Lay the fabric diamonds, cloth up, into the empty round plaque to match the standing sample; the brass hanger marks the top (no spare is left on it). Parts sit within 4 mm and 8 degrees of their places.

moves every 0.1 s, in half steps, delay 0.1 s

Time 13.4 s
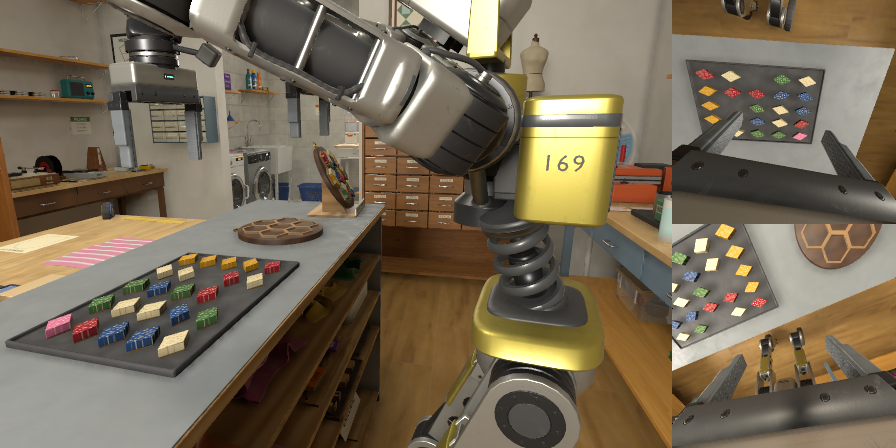C514 R488509472500600500543500590110e545461516 L440516403500600500458500409110e470472338

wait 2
L504500502502500499500
L509502505502498496500
L516502510503498495500
L520502515505496493500e494510502
L526502517507494489500e493516498
L532502518507494487500e493518498
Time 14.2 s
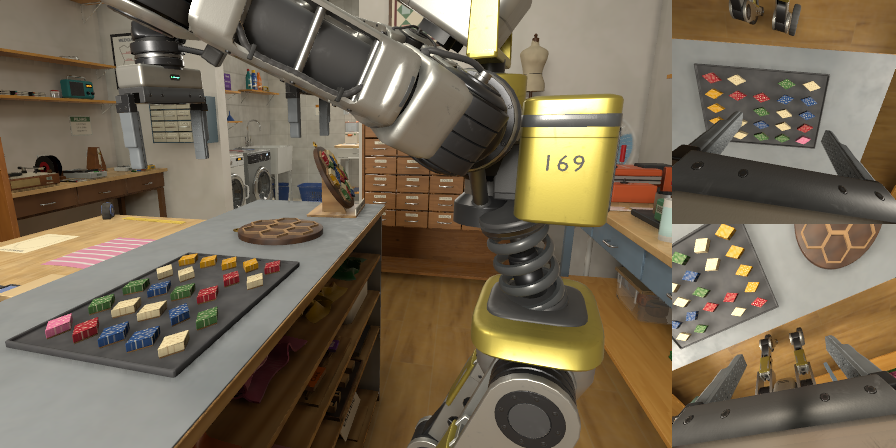C514 R488509472500600500543500590110e545461516 L444516405505600503460505409110e469474338

L538500519509494485500e493518498
L543498522509492483500e493520498
L549496523509490480500e493522498
L555494520510490477500e492526499
L559490520509490475500e492530496
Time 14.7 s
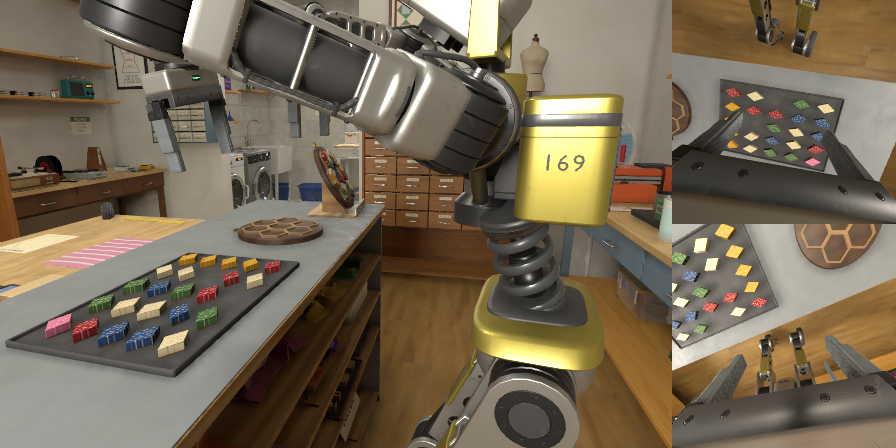C514 R488509472500600500543500590110e545461516 L455516411520597512469518407110e467480338

L562486517509488473500e492534493
L566482512508488471500e494534492
L566478506506488469500e493534495
L568472502505488468500e495536491
L569468496503488465500e497538490
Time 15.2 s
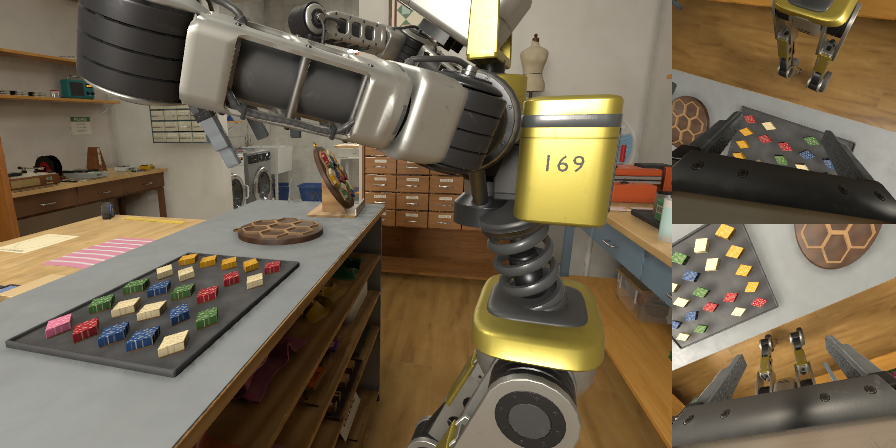C514 R488509472500600500543500590110e545461516 L472511414542588522486530406110e465489336

L570464488501488463500e498542488
L568462479499488463500e500544487
L567460472494488464500e501542489
L564458465491490463500e503542488
L560456457489490463500e505542483
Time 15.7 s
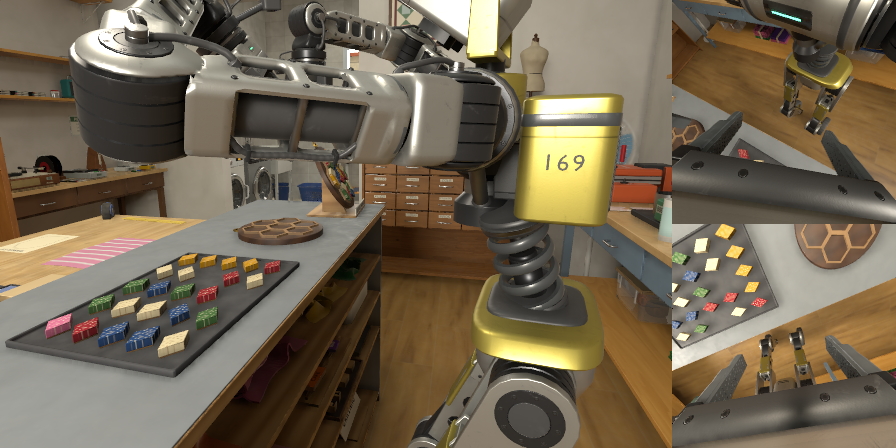C514 R488509472500600500543500590110e545461516 L491501409565571527507530405110e465500333

Re500504500 L559458448486490463500e511542481
L558460441483492465500e512544480
L556462435480494468500e515538478
L554466429476496470500e517538479
L553468425475496471500e520540477
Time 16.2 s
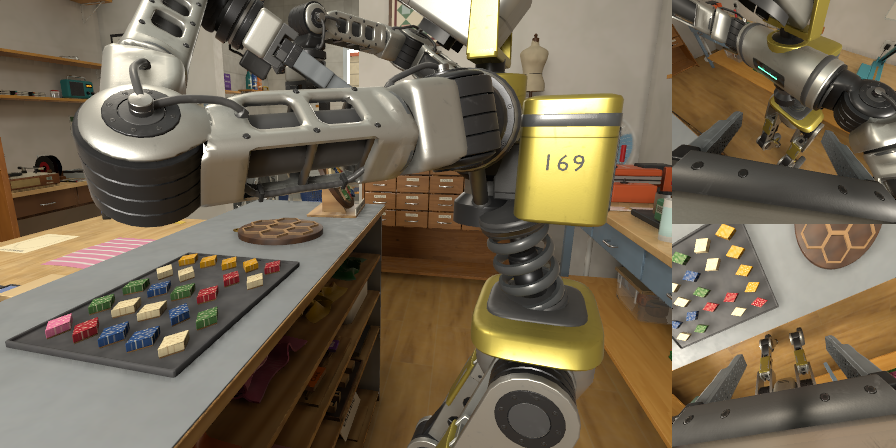C514 R488509472500600500543500590110e545461516 L506490393582552524522510403110e469511327

L553470419474500474500e521538478
L557466408479510476500e521534478
L561458393490528477500e516528488
L556450381508546478500e507520499
L540444376529560479500e498516507
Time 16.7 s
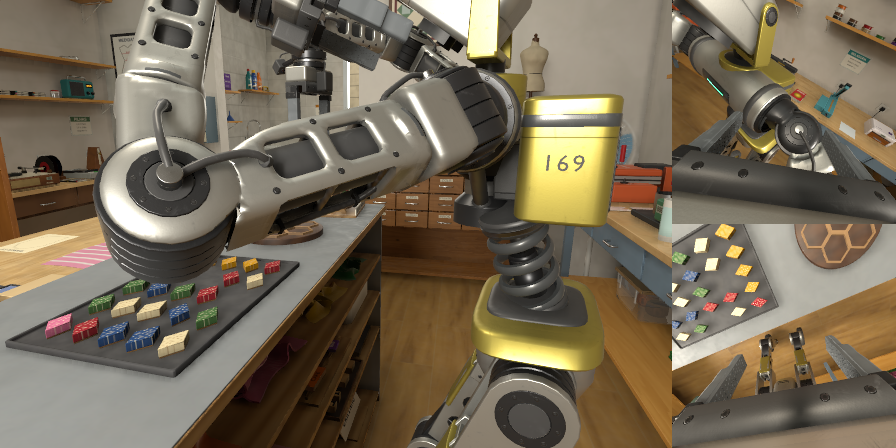C514 R488509472500600500543500590110e545461516 L521480368593535506510490401110e474519322

L520444374545570477500e490506516
L505446371555574476500e483500524
L492450368561576474500e478494530
L484456364565578476500e473480534
L485466366561572487500e471462534
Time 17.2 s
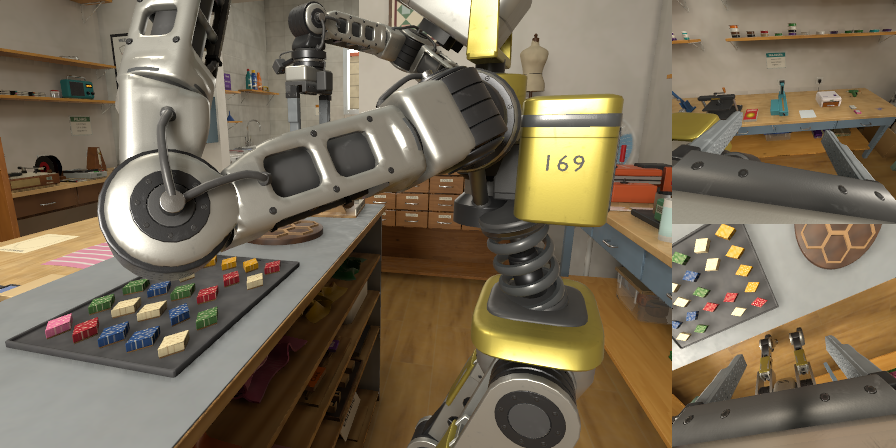C514 R488509472500600500543500590110e545461516 L524466334588525460453537420110e470517327

L502484381549552504500e474446531
L524502405536528520500e478440527
L539516423528510529500e487434518
L546524438525498534500e493432511
L546534446523492535500e498434507
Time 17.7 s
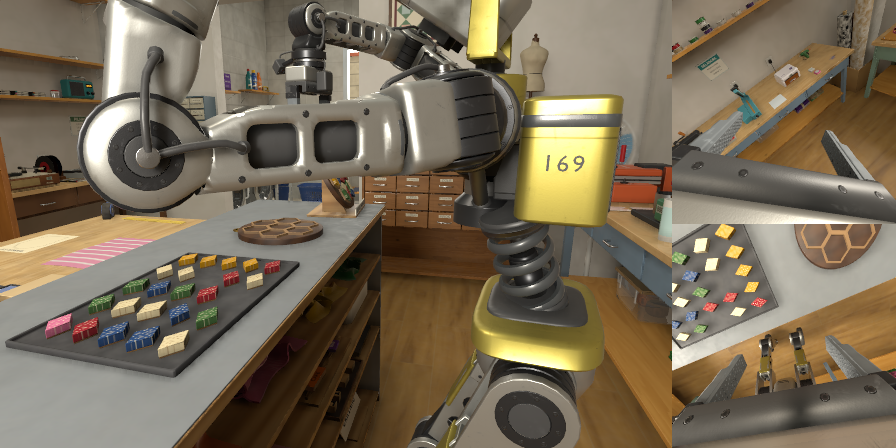C514 R488509472500600500543500590110e545461516 L529466307567554449426551456110e465501333

L543540448520492535500e502434506
L535546451520492532500e507436505
L530550454521492529500e510440503
L524554456520494528500e513444500
L518556458517496528500e516444500
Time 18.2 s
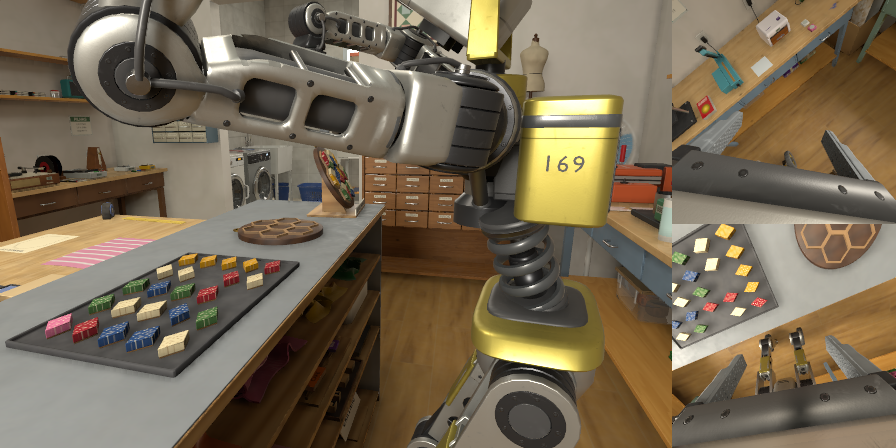C514 R488509472500600500543500590110e545461516 L538478294550580467416535458110e467485333

L512556460517496528500e519446498
L504554463517496525500e520450497
L501554466516498523500e522454495
L496552470513498523500e522458495
L493550475512498521500e522462495
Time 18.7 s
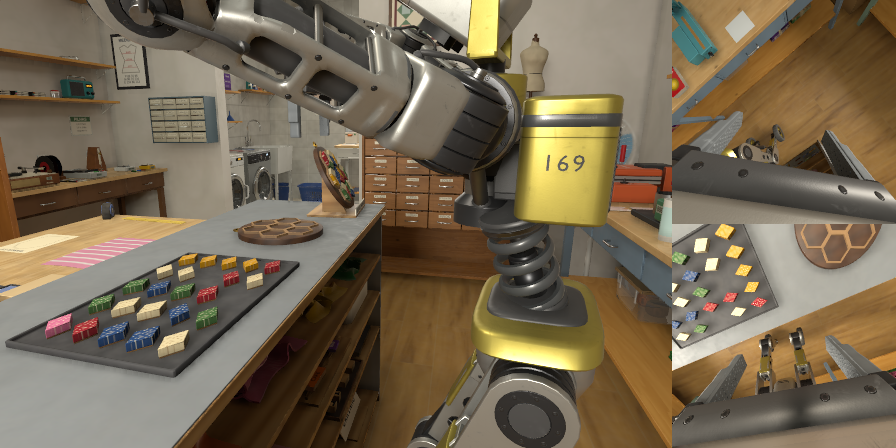C514 R488509472500600500543500590110e545461516 L540493283529594483411520460110e473472332

L490548477512500518500e522466495
L487544480511500517500e523468494
L485540481508500517500e523472494
L484536482508500517500e521474494
L483532485507500515500e521478494
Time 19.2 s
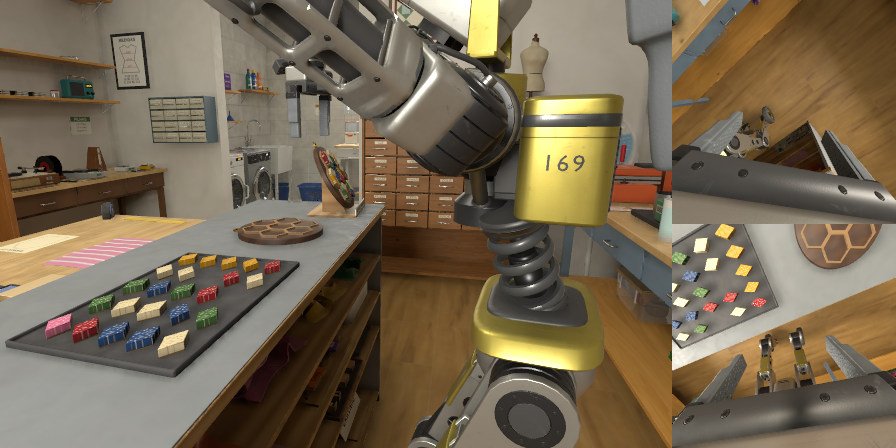C514 R488509472500600500543500590110e545461516 L537505278513599493409509461110e479463330

L484528487507500512500e519480495
L485524491506500511500e515484496
L487518493505502509500e513486497
L488516494503502508500e510490497
L491512495502500506500e509492498
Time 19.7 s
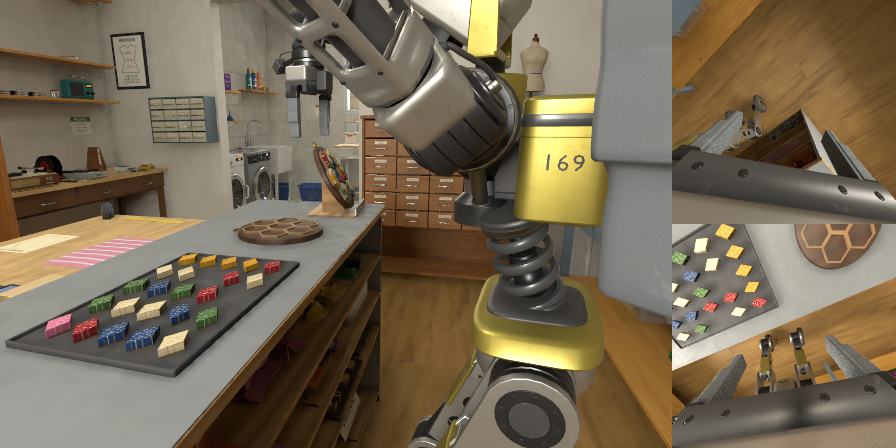C514 R488509472500600500543500590110e545461516 L533512275502600499408502462110e483459329

L495508497
L496504498
hold
L500500500501500502500
hold
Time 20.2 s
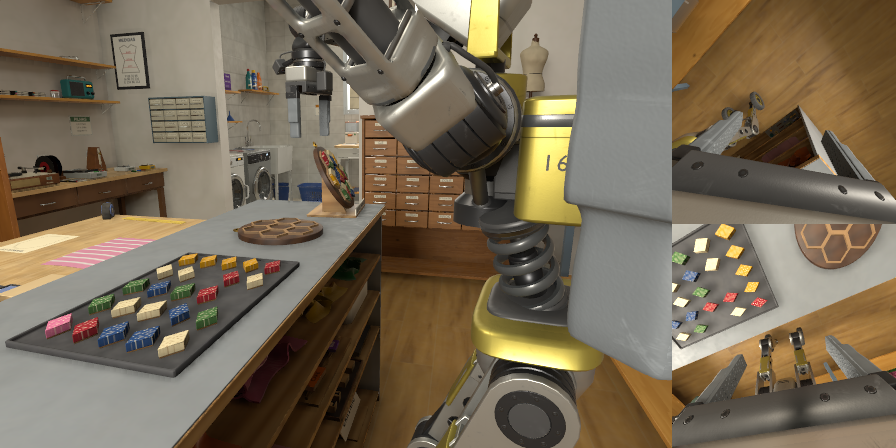C514 R488509472500600500543500590110e545461516 L532513274501600500408500461110e484459329

hold
hold
B500500496
B499500488
B498500479
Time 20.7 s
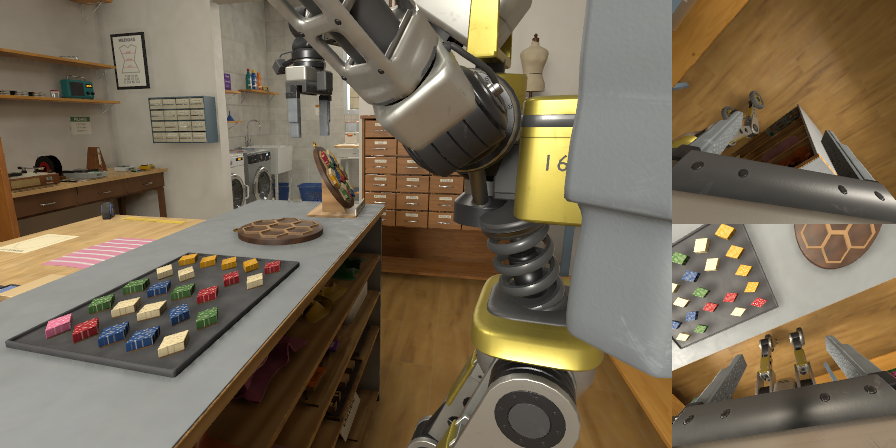C514 R489509472500600500544500590110e546461516 L531513275500600500408500462110e483459330

R501500502 L498500501 B497500471
B496500463
B495500455
B494500447
B494501441
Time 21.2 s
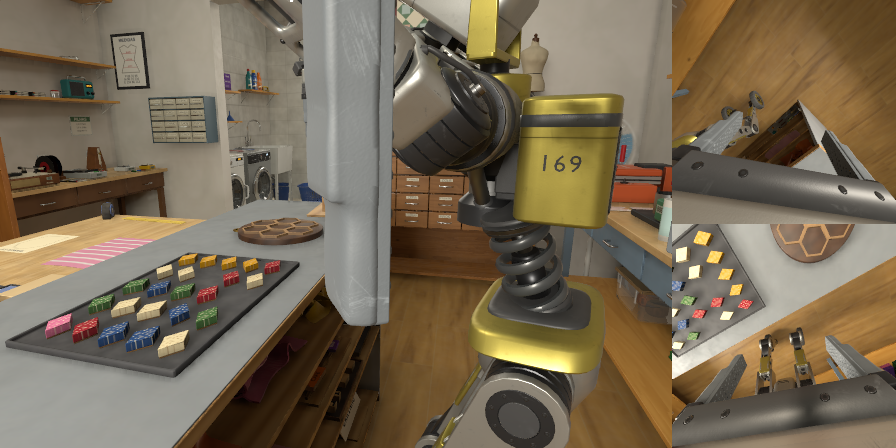C514 R500509481500600500555500583110e565461517 L515513280500600500403500475110e474459342

R501500502 L498500501 B494501435
B493500430
B492500426
B492501423
B492501420
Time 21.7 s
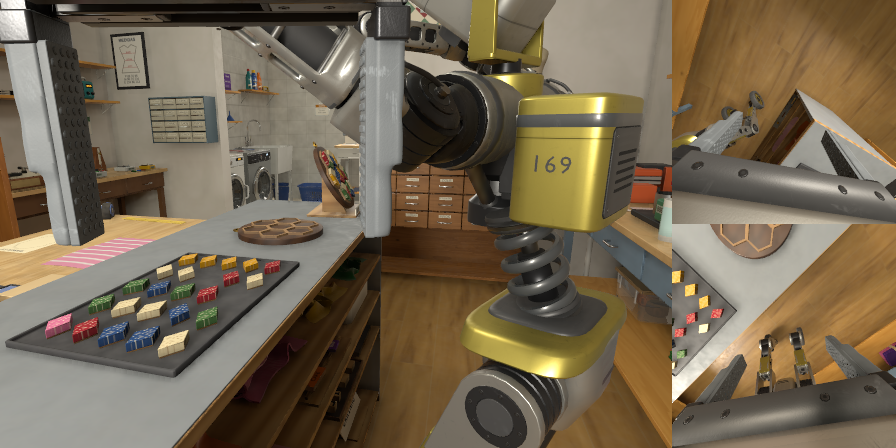C514 R524509494500600500575500567110e596462512 L487513296500600500400500500110e463459367

B492501417
B492500416
L500498500 B492500417
B491500418
B491501420
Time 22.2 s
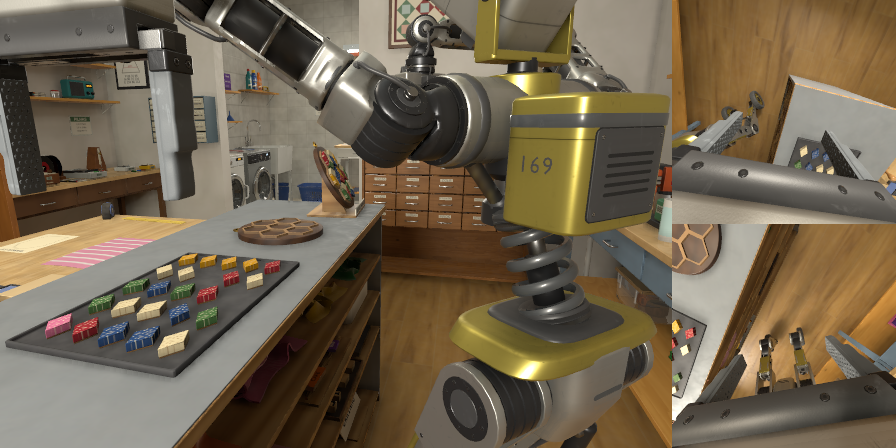C514 R556509501500600500591500541110e631462496 L459513324500600500405500531110e459459399

B492501422
B493501426
B493500430
B494500436
B494500442
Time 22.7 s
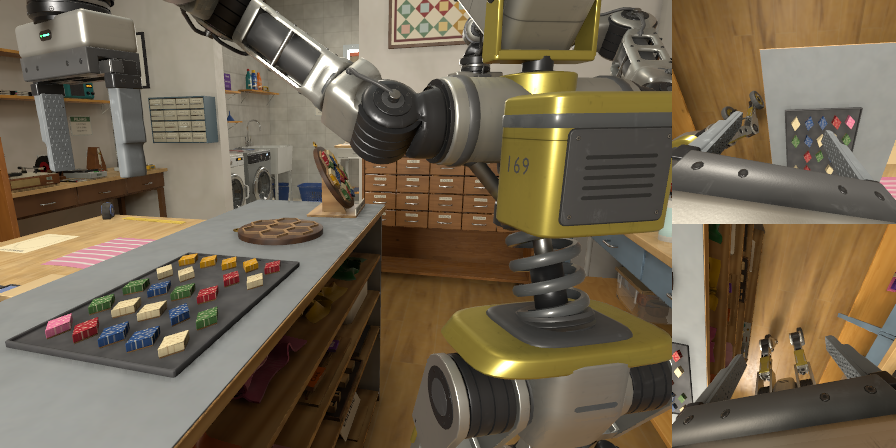C514 R585509499500600500599500514110e655462474 L443513355500600500417500556110e463459426

B495501449
B495501455
L500500497 B496500463
B497500471
R500500500 B498500480
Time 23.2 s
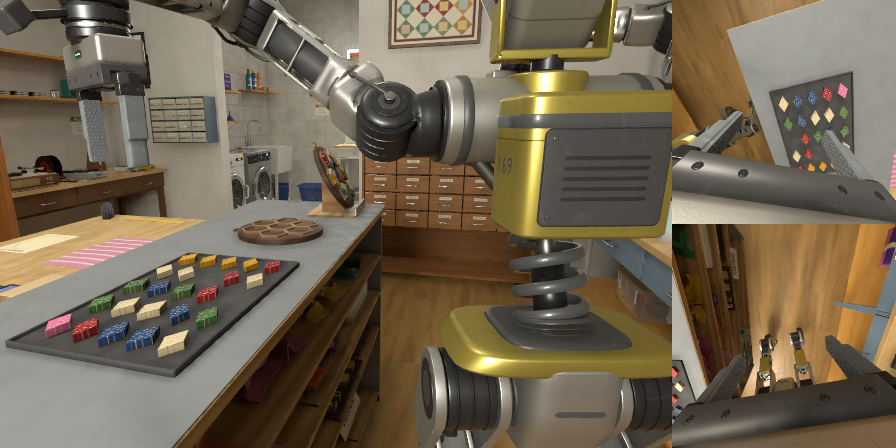C514 R602509493500600500600500497110e666462458 L438513375500600500428500569110e469459441

R497500500 B499500489
R496500501 L499502498 B502500493
B513500485
B529499469
L502498509 B544498454
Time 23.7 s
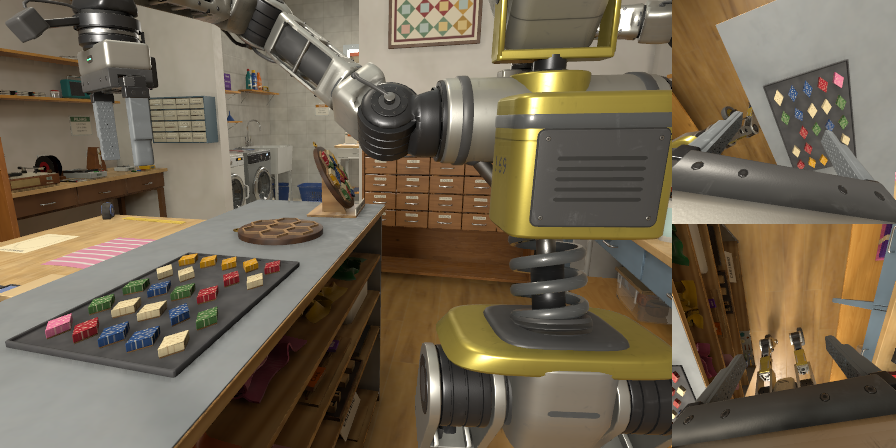C514 R607509494500600501600500491110e670461458 L437513385500600501432500573110e472459453

R505504506 B551498446
L501498504 B550498447
B542498455
B528499470
L501500494 B511499487
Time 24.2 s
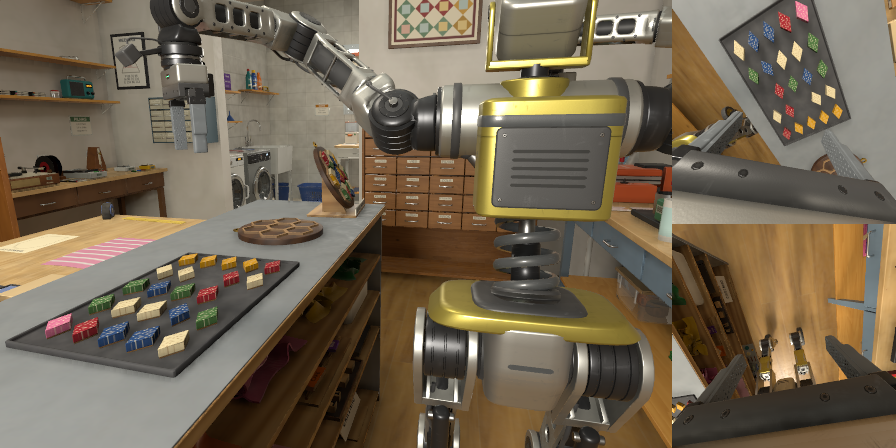C514 R629509512500600500596500473110e683462464 L442513436500600500446500584110e487459493

R496498495 L498502491
hold
hold
hold
hold
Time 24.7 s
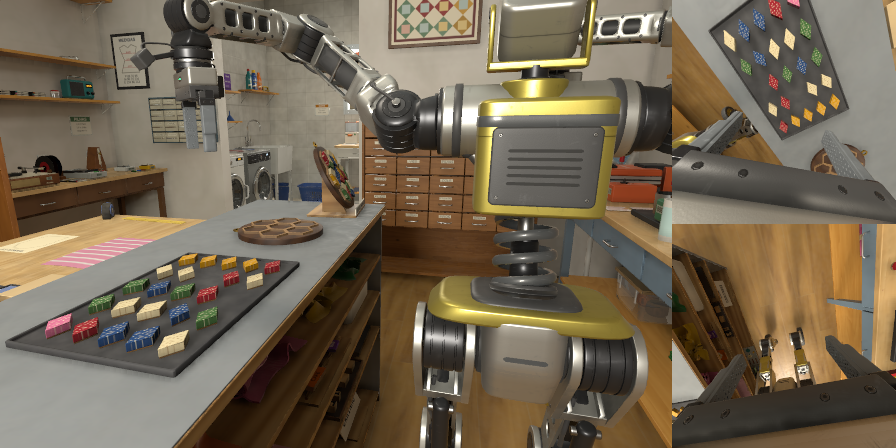C514 R630509512500600500596500472110e683462464 L442513437500600500447500585110e488459493

hold
L488514494500500500460
L474530487500498500460
L461544480500494500460
L452554475498492501461
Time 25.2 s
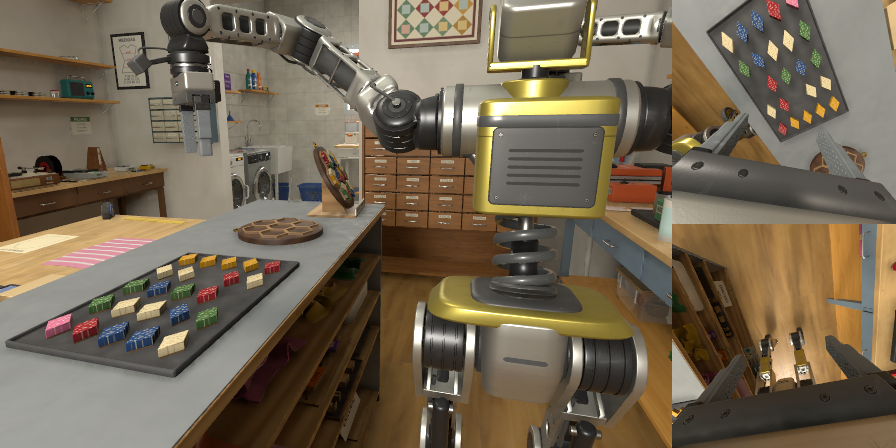C514 R630509512500600500596500472110e683462464 L438517436500600500446500584070e483461490

L444564471498490501500
L437570466500490500500
L434574465500492500500
L434574465501492502500e443574461
L433572467500490503500e445592462
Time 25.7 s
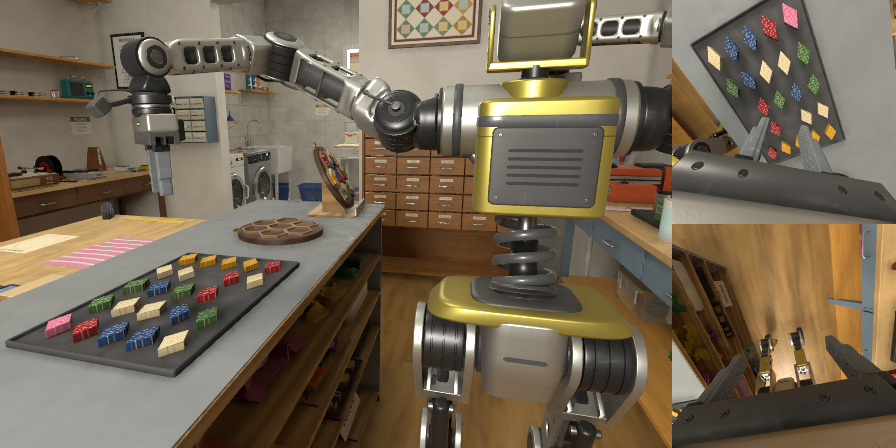C514 R630509512500600500596500472110e683462464 L422535428501600500439500579041e468474480

L433574464498490501500e451602457
L434576465498490501500e459610451
L438576467500490503500
L446570471500492503500
L457564478501492502500
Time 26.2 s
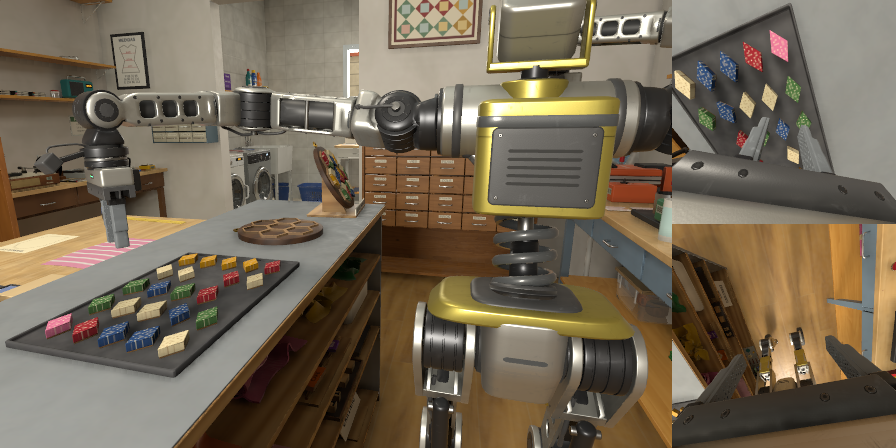C514 R630509512500600500596500472110e683462464 L405555419500600500432500573041e458503466

L472552484501490502500
L485542491501490502500
L492526496
L497516500498496501500
hold
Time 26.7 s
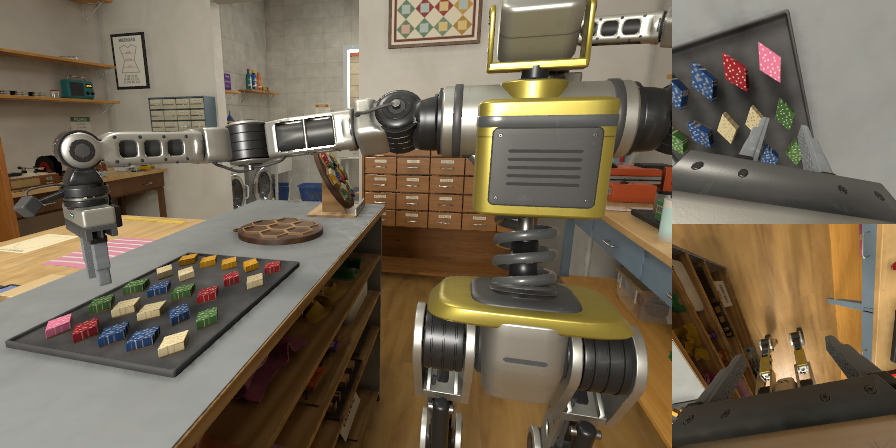C514 R630509512500600500596500472110e683462464 L400567416500600500427500569041e458512460

L500502500
hold
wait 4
L499498498
hold
hold
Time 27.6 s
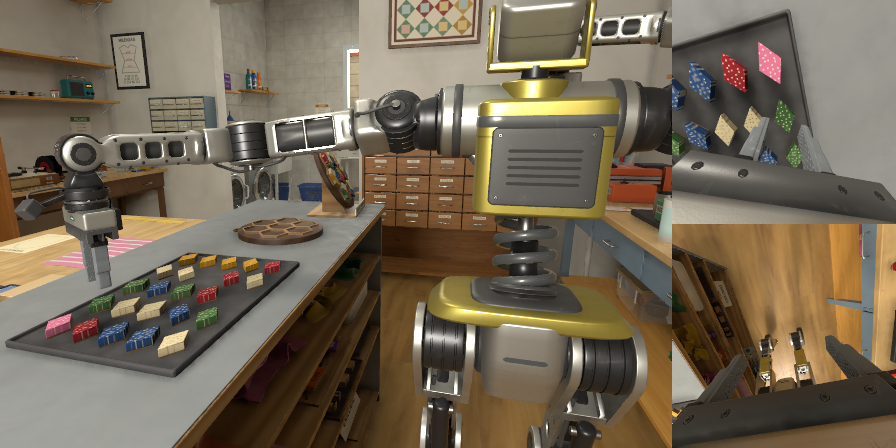C514 R630509512500600500596500472110e683462464 L400567416500600500427500568041e458512460

hold
L500526500
L500548500
L500548500
L498530501500500500493
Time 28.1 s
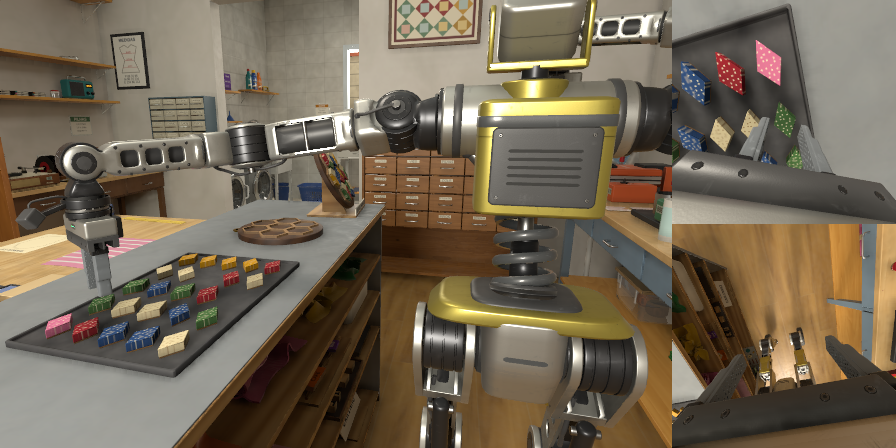C514 R630509512500600500596500472110e683462464 L400574416500600500427500568041e458514459

L500516500
hold
L500502500
hold
L500500500500500500486
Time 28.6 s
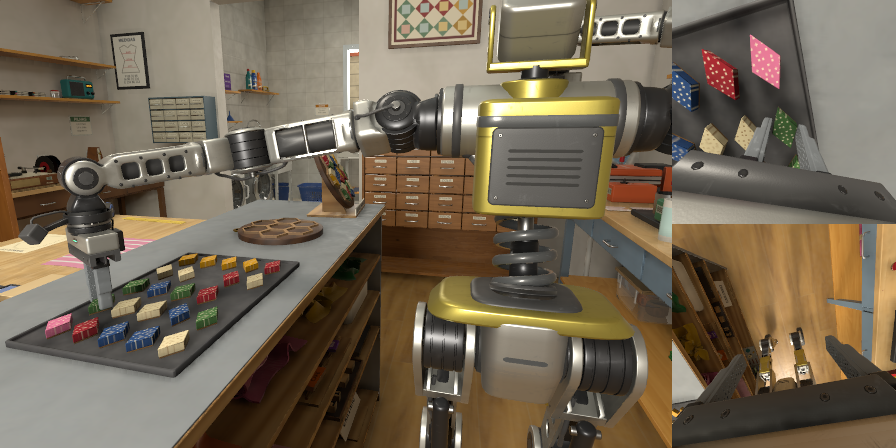C514 R630509512500600500596500472110e683462464 L400577416500600500427500568034e458515459

hold
L500500500
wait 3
L500480500500504500500
L502458506500510500500
L510446525500520500500
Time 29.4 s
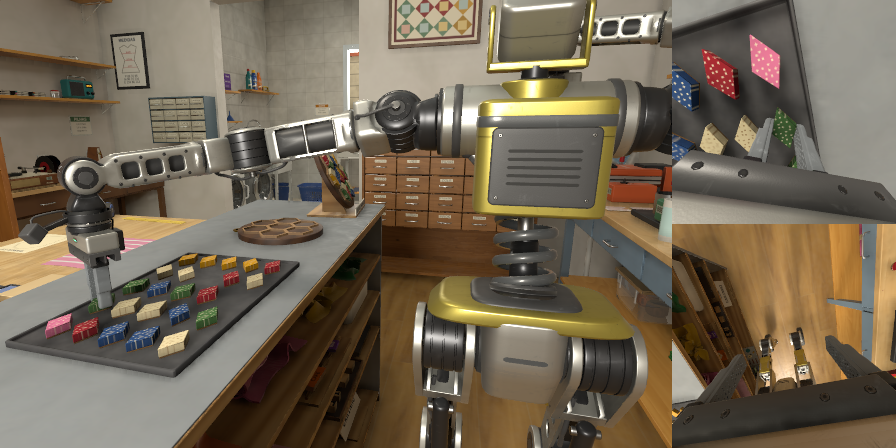C514 R630509512500600500596500472110e683462464 L400574416500600500428500570029e458513460

L520448548500528500500
L532458572500532500500e514382573
L541470590500534497500e530384573
L547482611500538497500e543394576
L550488614500538497500e549410568
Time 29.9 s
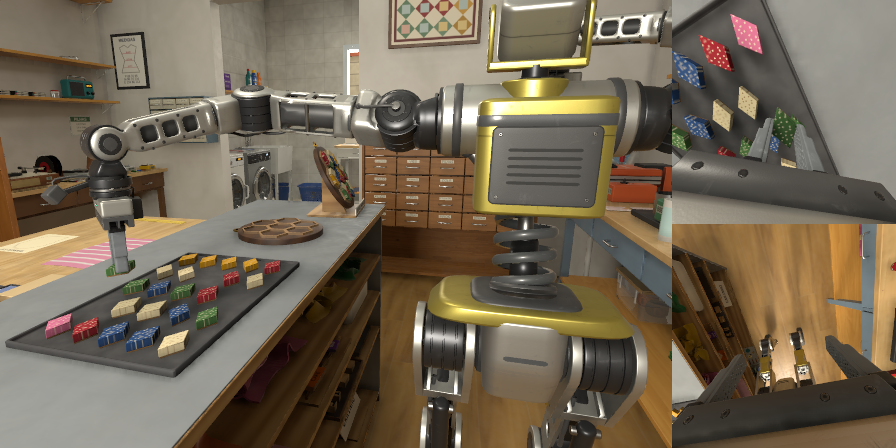C514 R630509512500600500596500472110e683462464 L407563433499600500449499586029e463486478

L548492605499536498500
L544492603500536500500
L544492603502536499500
L544492603502534499500
L545492602500534500500
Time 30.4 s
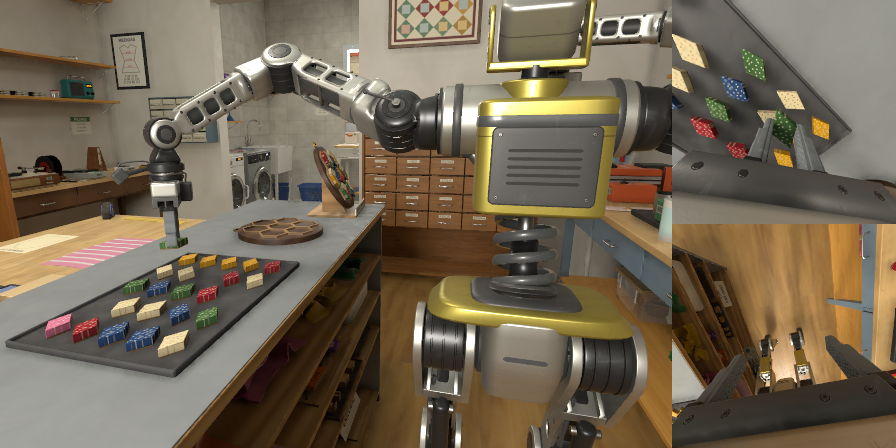C514 R630509512500600500596500472110e683461464 L420561461500600500481500598029e477470492

L544492600500534500500
L542492602502534499500
L544492603502534499500
L545492602500534500500
L545492602500534500500
